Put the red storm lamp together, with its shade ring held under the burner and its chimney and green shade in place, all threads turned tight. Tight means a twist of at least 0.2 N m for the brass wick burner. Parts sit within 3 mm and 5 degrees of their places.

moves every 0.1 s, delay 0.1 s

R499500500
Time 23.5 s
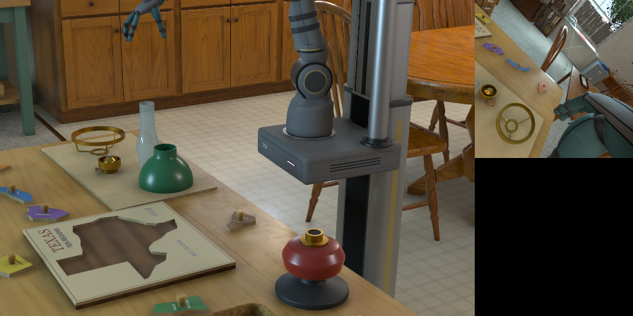C520 R438604767500600500409500458081t513490603i518589604m503590605e538568771

R496506498t500502501i500497501m500499500
R490514495t500510503i500493502m500496501
R482527490500499500500t500502501i500498501m500497500
R473539485t500506502i500495501m500496500
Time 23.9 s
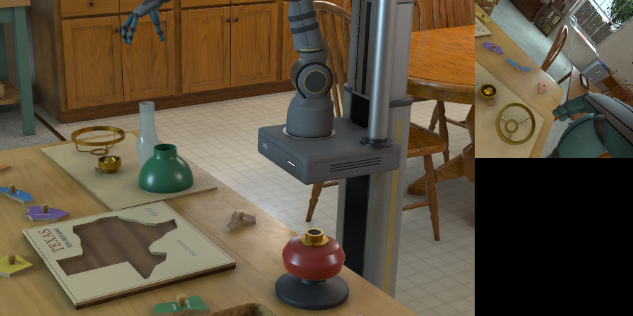C520 R436607766500600500409500458079t513494605i518585606m503588606e537568771

R467548482500498500500t500517502i500487502m500493500
R464553480t500502501i500499500m500499500
R463556480500498500500t500495499i500505499
R463556479
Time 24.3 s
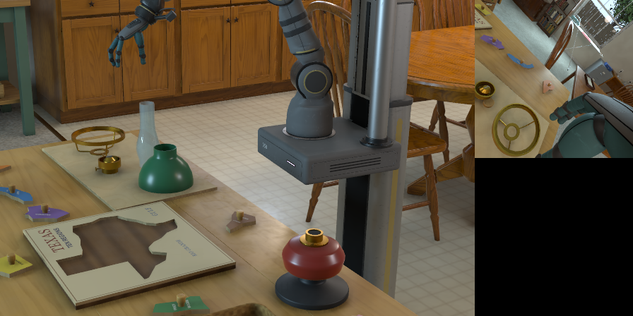C520 R426623760501600500410501456066t512502606i518579607m503583606e528571769

R463557479500498501500
R464557480
R467558481500498501500
R470559483
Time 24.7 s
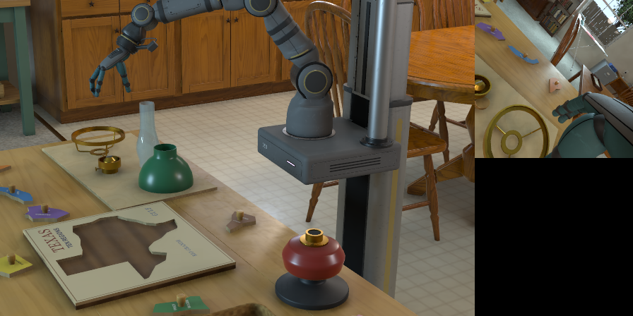C520 R414641753501600500411501454078t512494605i518585606m503585606e514578767

R477555487
R484547492499499501500
R492532497
R496517499
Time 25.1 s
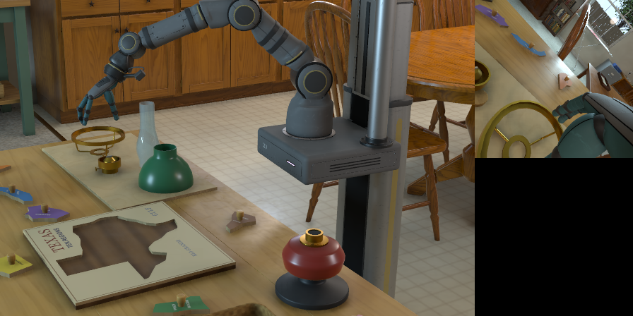C520 R407659749501600500412501453078t512494605i518585606m503585606e503587766

hold
hold
R500500500
hold
R500501500
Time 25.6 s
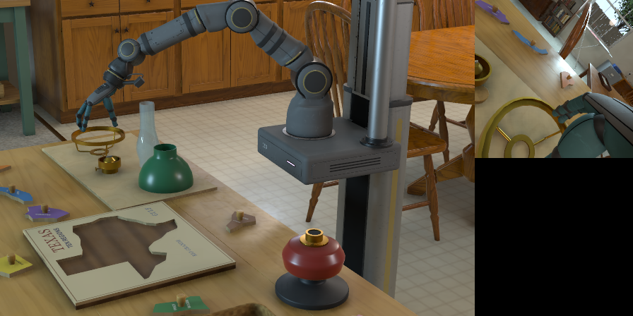C520 R406662749500600500412500453078t512494605i518585606m503585606e502589766

R500507500
R500515500
R500522500
R500526500
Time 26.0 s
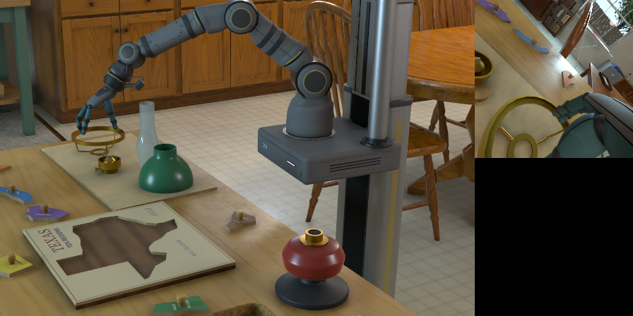C520 R406666749500600500412500453078t512494605i518585606m503585606e501590766

R500526500
R500523500
R500515500
hold
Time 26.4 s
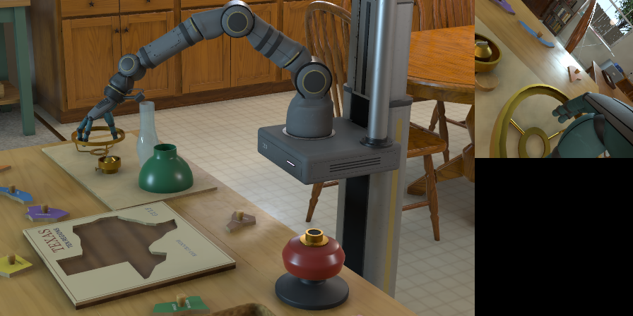C520 R406673749500600500412500453078t512494605i518585606m503585606e499592767

hold
hold
Rt500497500i500501500m500502500
Rt499493497i500503499m500504499
Ri501502500
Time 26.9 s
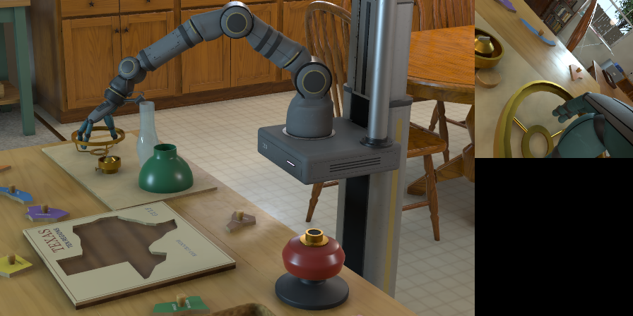C520 R406674749500600500412500453081t512492604i518586605m503586606e498593767

Rt500494498i502502500m500504500
Rt500495498m500504499
Ri501502499m500504499
Rt499494497m500504499
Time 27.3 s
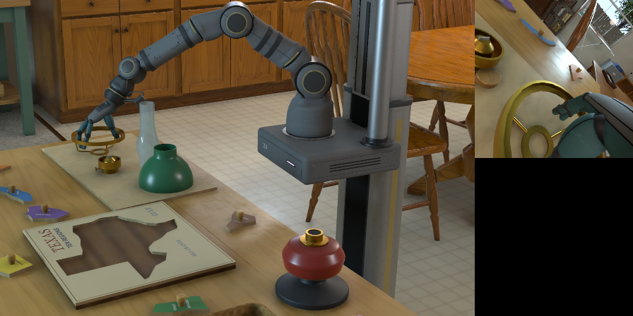C520 R406674749500600500412500453081t512485601i520587605m503591605e498593767

Ri500502499m500504499
Ri500502499m501504499
Rt500497499m501504499
Ri500502500
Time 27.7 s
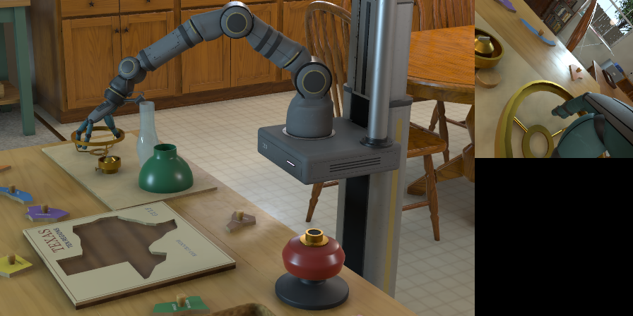C520 R406674749500600500412500453081t511481599i519585606m504594604e498593767

Rt501496498m500504499
Rt502493497
Rt502494497m499504499
Rt499495498i500502500
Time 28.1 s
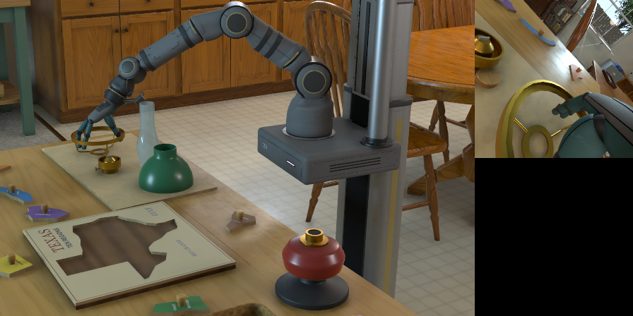C520 R406674749500600500412500453081t512481600i519587605m504594604e498593767

R500494500t498497498m498504499
R500486500
R500471500500499500500t500497499i500502500m500504499
R500456500500497500500t501495498i500502500m502504499
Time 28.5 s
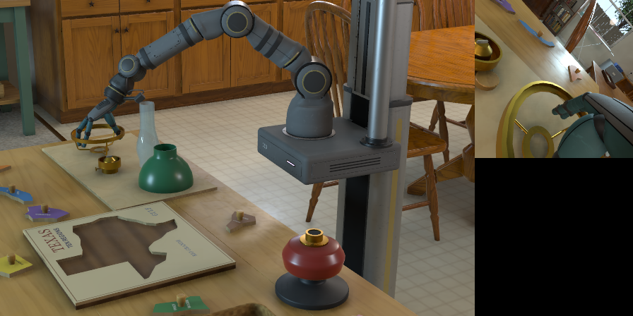C520 R406672749500600500412500453081t510482600i519587605m503594605e499592767

R500443500501496500500
R501434500500495500500t502497499i500502500m502504499
R504431497500495500500m501504499
R510432492500495500500t502497499m499504499
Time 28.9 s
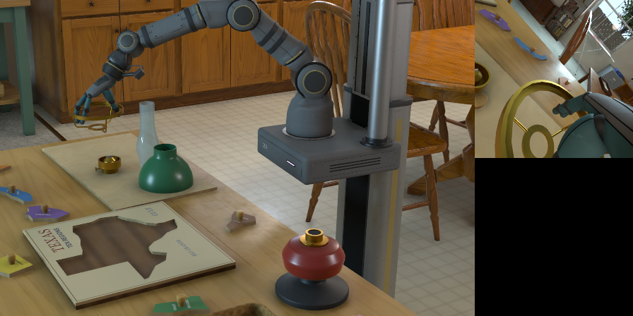C520 R406653748500600500414500449081t512482600i519588604m505596604e503588767

R520438483500495500500
R531447473500495500500
R542457464500495500500
R549468457500495500500
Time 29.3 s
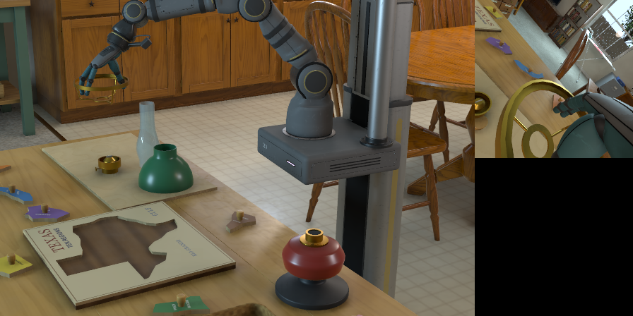C520 R413634742499600500417499444081t513482600i520590604m504596605e510581766

R555477451500494499500
R559485448500494499500
R562491445500494499500
R563496444500494500500
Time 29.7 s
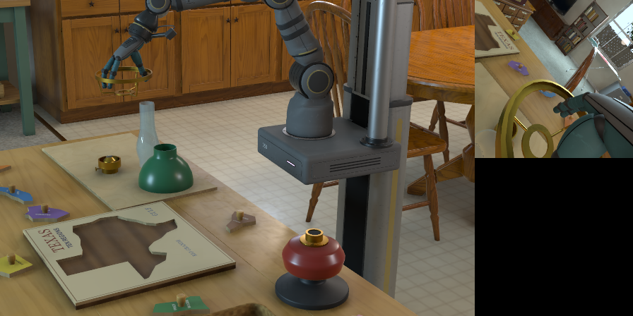C520 R434626724499600500421499438081t513482600i520590604m504596605e528571763

R564500444500494500500
R564503445500493500500
R563504445500493499500
R561505446499494499500
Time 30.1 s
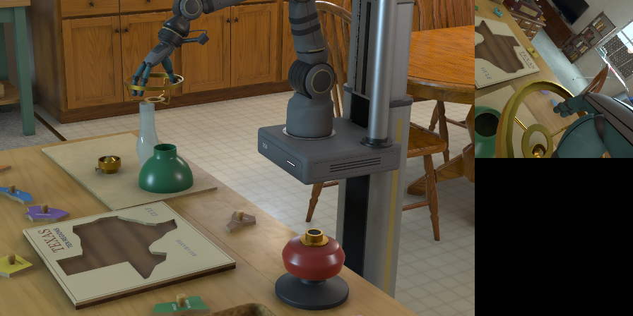C520 R453626708499600500425499433081t513482600i520590604m504596605e538568764

R559505448499494500500
R557505450499495500500
R556505451500494500500
R554505452500495499500
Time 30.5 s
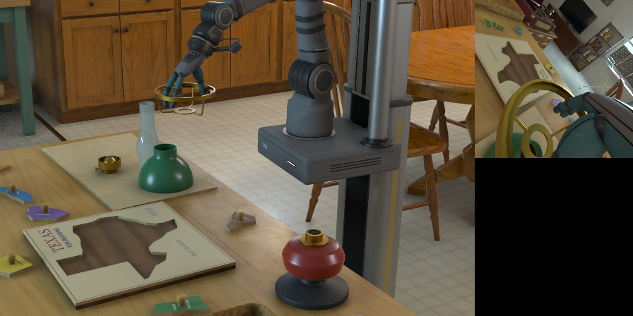C520 R472628690499600499430498429081t513482600i520590604m504596605e544567765

R553505453500495500500
R552505454500495500500
R552505454499494500500
R551507455499494500500
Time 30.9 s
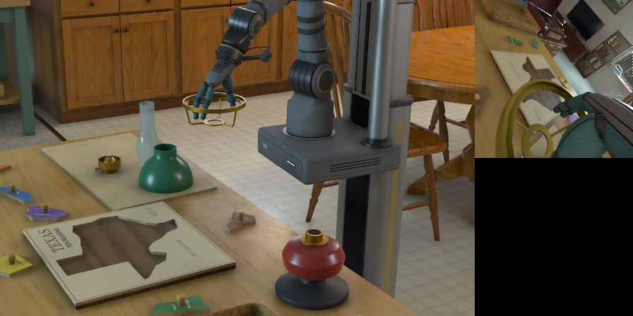C520 R492630673498600499435499424081t513482600i520590604m504596605e545568762

R545511461
R533517471500496500500
R520517483
R509512492
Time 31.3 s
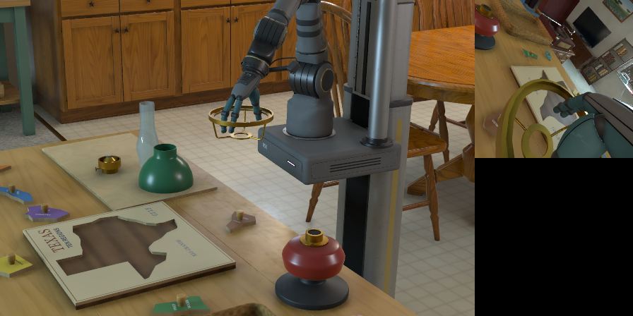C520 R504634662498600499438498422081t513482600i520590604m504596605e544569758

hold
hold
R499499501499500499500
R499499501
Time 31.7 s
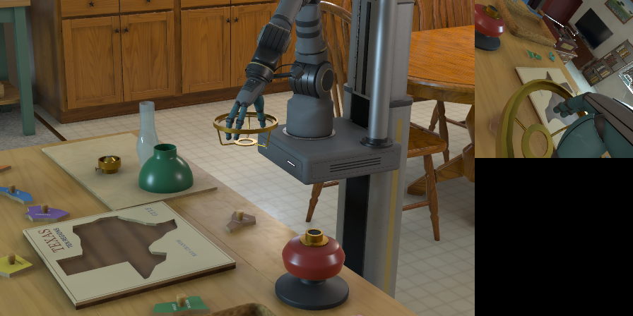C520 R506636661498600499439498421081t513482600i520590604m504596605e543569756

hold
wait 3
R498499501
hold
hold
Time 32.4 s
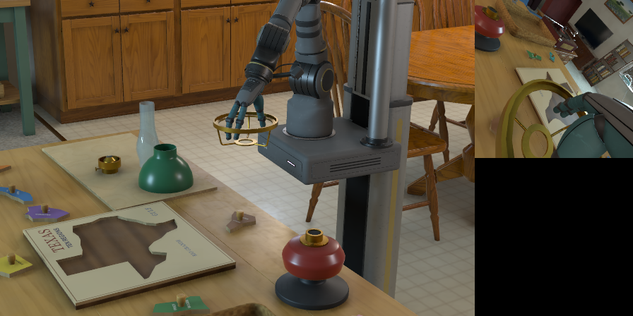C520 R506636661499600499439498421081t513482600i520590604m504596605e543569756

hold
R499499501
B501505501
B504514502
B507525503
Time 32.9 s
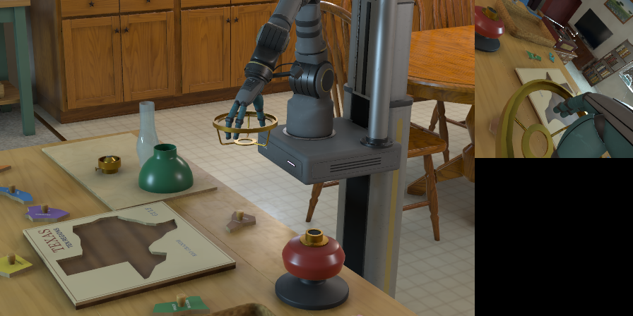C520 R506636660499600498439498421081t513482600i520590604m504596605e543569756

B509535504
B511544505
B513551507
B515557508
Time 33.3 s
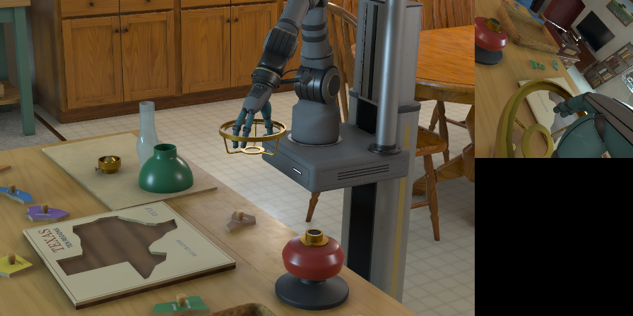C520 R511636643499600498440498420081t513482600i520590604m504596605e546569742

B516563508
B517566508
B517568509
B517568509
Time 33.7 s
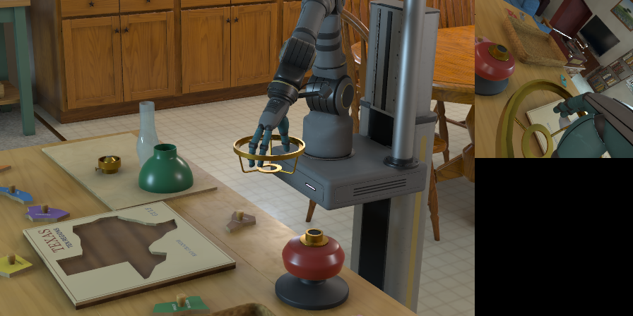C520 R519636615499600499442498419081t513482600i520590604m504596605e552569715

B516567508
B516563508
B515558507
B513551506
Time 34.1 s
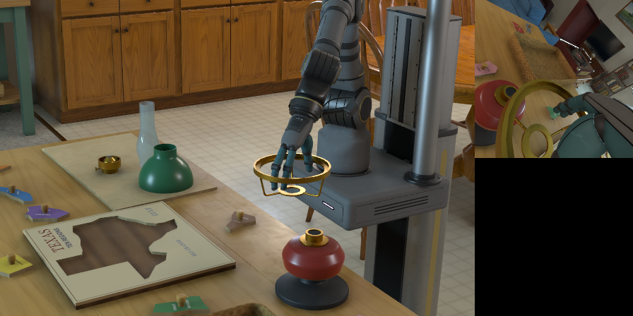C520 R529636586499600499444498417081t513482600i520590604m504596605e559569687

B511543505
B509535505
B507525504
B504515502
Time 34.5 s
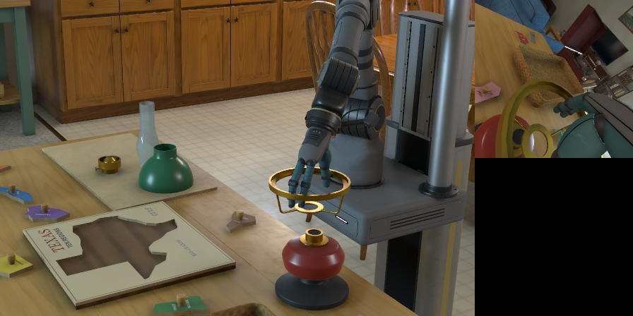C520 R535636568499600499445498416081t513482600i520590604m504596605e564569668

hold
hold
hold
hold
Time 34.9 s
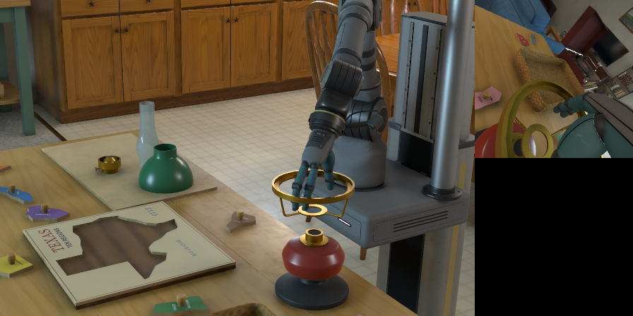C520 R535636566499600498445498416081t513482600i520590604m504596605e565569664

R501508498
R503516498501499501500
R503521498501499502500
R503519498
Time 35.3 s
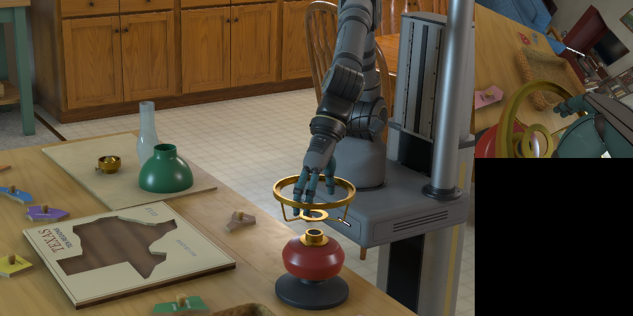C520 R536639565499600499446499416081t513482600i520590604m504596605e565569663

R501513499
hold
hold
hold
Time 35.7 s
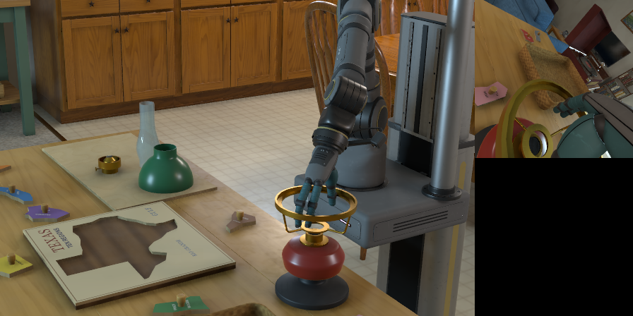C520 R537644565497600499446498416081t513482600i520590604m504596605e564570661

R499499501
hold
R499500501
R499501501
R499503501
R499504501
R499504501
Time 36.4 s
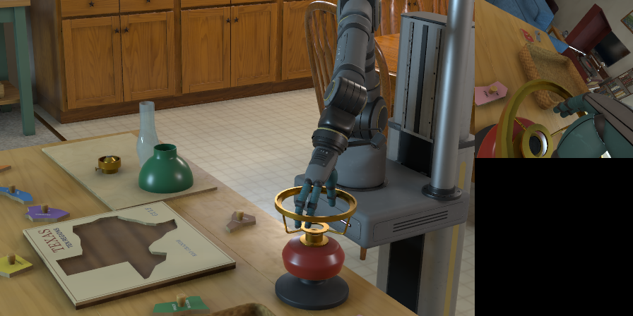C520 R537644565497600499446498416081t513482600i520590604m504596605e564570661

R499505501
R499506501
R499506501
R499506501
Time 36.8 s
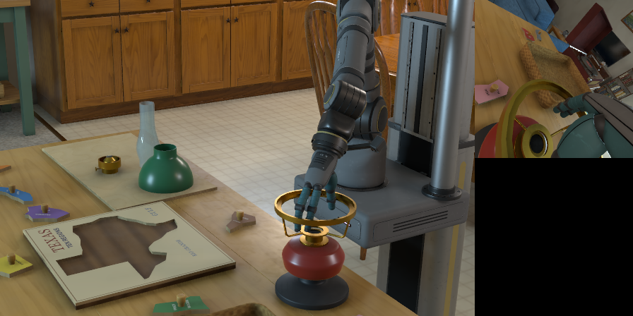C520 R537646565497600499446498416081t513482600i520590604m504596605e564570660

R499506501
R500506500
R500506500
R499505500
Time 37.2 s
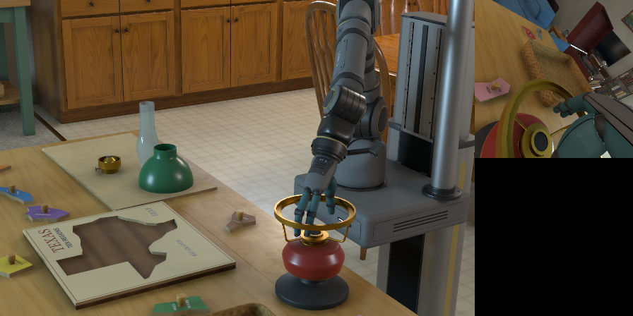C520 R537648565497600500446498416081t513482600i520590604m504596605e563570660

R499503501
hold
hold
Rt500495497i500502499
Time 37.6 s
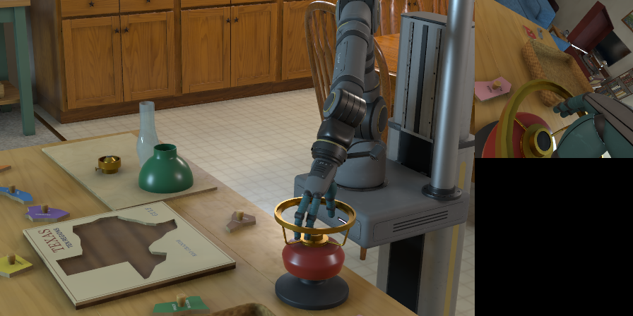C520 R537649565497600499446498416081t513482600i520590604m504596605e563570659

Rm499504498
Rt500510504i498492502m499491501
Rt500515504i498489502m499489500
Rt500515504
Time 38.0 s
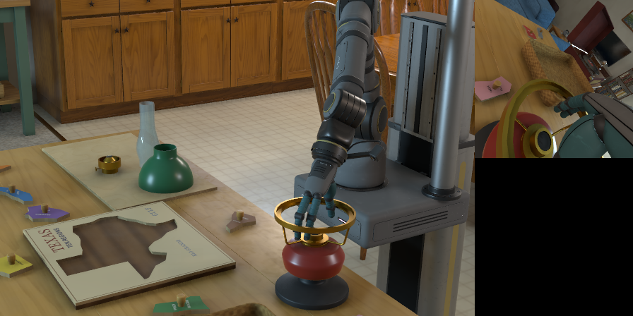C520 R537650565497600499446498416081t513483600i519590604m504595605e563570659

Rt500507501m500495500
Rt500502500m500499500
Rt500505501i500497501m500498501
R499498500t500501500i500501500m500496500
R499490501501501500500i500501500
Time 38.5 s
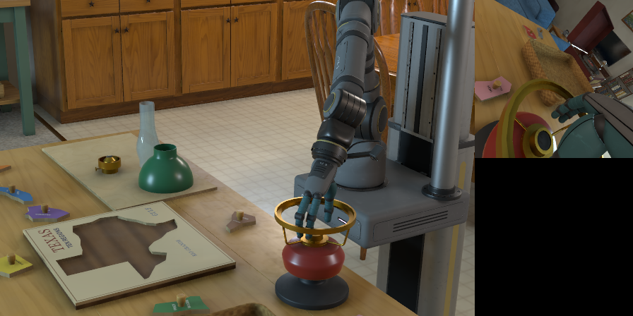C520 R537650565497600499446498416072t513498604i518580605m503585605e563570659

R498480502501502500500t500499500
R492466507500506500500
R485456514500510500500
R473457525500513500500
